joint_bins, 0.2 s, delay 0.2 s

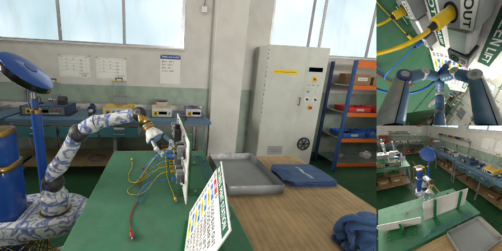R joints 15 24 12 53 -34 66 55, 667 -187 240, 54 -49 -68, 32 -63 71, 3, tips 0 -10 133, 8 5 130, -7 6 134. Torso joints 298. Base. Camera 627 -1219 647, 13 96 -24, 99 -12 4

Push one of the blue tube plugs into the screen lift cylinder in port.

128 128 128 128 128 128 128 0 128 128 128 128 128 128 128 128 128 128 128 128 128
